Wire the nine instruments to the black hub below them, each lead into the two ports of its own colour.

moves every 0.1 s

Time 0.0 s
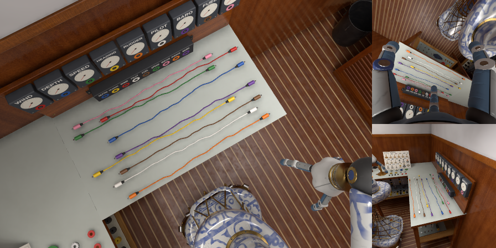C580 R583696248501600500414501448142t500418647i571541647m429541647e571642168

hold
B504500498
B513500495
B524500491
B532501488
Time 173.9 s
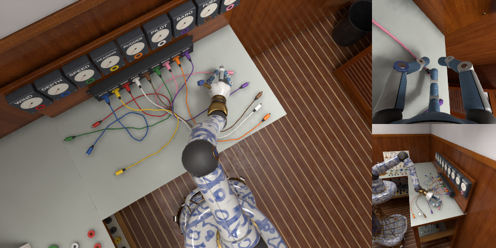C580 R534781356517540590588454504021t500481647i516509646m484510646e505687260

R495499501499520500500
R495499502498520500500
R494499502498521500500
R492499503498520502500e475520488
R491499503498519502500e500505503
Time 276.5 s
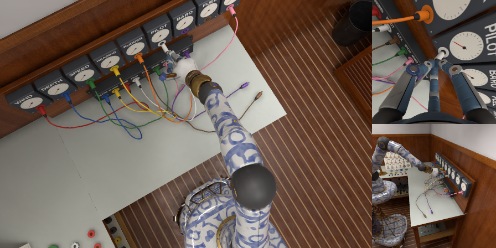C580 R484734352449551570555457572000t500494649i505504648m493504649e533656243

R498500501501500501500t500520488i479486484m523487484
R498501500506501504500t500532477i465478466m536479466
R498502500511503506500t500542462i456473443m545473442
R499502502514504507500t500543460i456473440m546473439
R499502503514504507500
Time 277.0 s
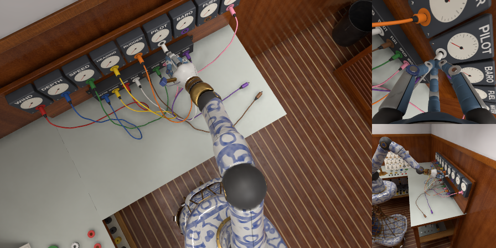C580 R483735352448536578561452563000t500496648i503504648m494504648e529657243

R499502503514504507500
R498502503515505508500
R497502504515505508500
R497502505514504507500t500542461
R497502506509502504500
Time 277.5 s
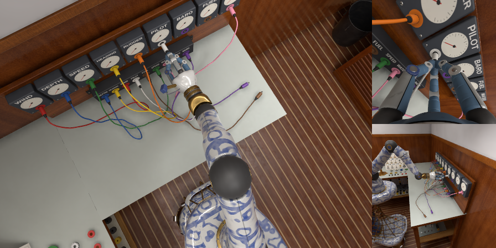C580 R483735352451511587571448547000t500496648i503504648m494504648e522663249

R496501507505501502500
R495500508m546473440
R493500509
R492500510
R492499511
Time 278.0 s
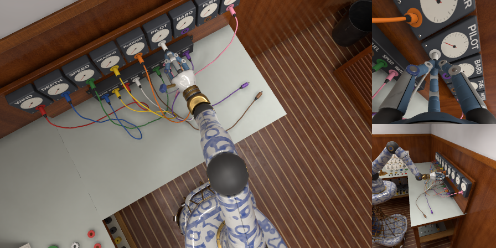C580 R483736353452509587572447545000t500496648i503504647m494504648e521665250

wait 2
R494499509
hold
R495499508
R496499506
R498499503
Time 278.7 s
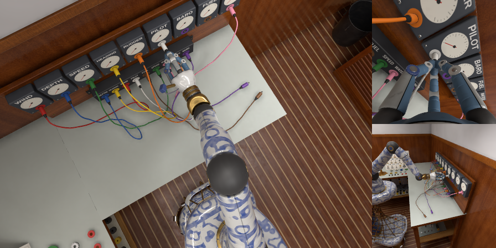C580 R483736353452509587572447545000t500496648i503504647m494504648e521665250

R499499500
R501499498t500541462i457473442m545474441
R501498498t500532474i465477460m538478459
R501499499500500500500t500509491i488490487m515491486
Rt500491498i508502498m495503497
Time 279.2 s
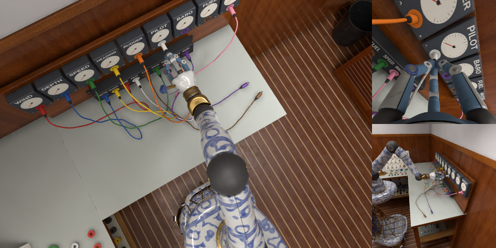C580 R483735353452509587572447545000t500494647i504504646m493503647e521664250

Rt500489499i511504500m492505499
Rt500489500i509504501m492506500
Rt500494501m494505500
Rt500499500m498502500
R500499500m501500500
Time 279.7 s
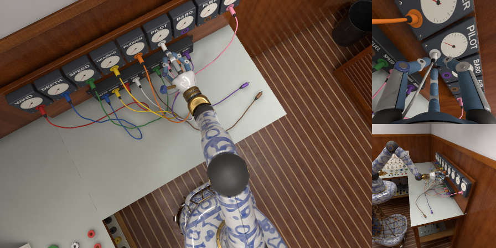C580 R483735353452509587572447545017t500483646i513508646m485509646e521664250

R501497498
R503494495t500501500
R508491490500501500500m501499500
R514489486499502500500
R522491484498506499500
